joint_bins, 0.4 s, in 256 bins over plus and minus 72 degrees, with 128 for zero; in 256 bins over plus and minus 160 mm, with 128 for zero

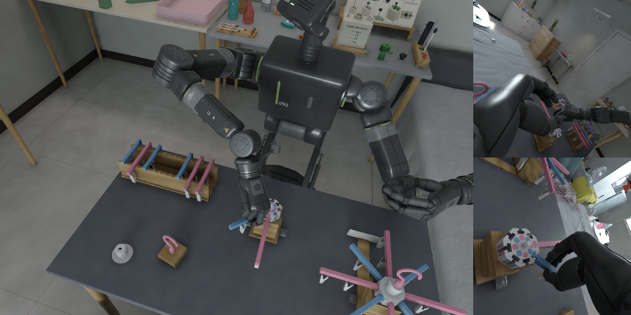R joints 122 22 -114 103 74 -43 36, 542 11 117, 17 -12 -98, 61 79 1, 7, tips 15 35 124, 23 56 125, 7 57 125, -10 43 56, -22 42 51. L joints 47 36 27 103 100 -95 53, 464 304 331, -9 -98 -19, -100 10 -1, 23, tips 15 -28 124, 23 -66 125, 6 -66 125, -10 -40 66, -21 -39 59. Torso joints 169. Base. Camera 1001 114 861, -64 -23 -73, -39 92 6

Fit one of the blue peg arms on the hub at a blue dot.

128 128 128 129 125 128 131 0 128 128 128 128 128 128 128 128 128 128 128 128 128 128 128 128 128 128 128 128 128 128 62 128 128 128 128 128 128 128 128 128 128 128 128 128 128 128 128 128 128 128
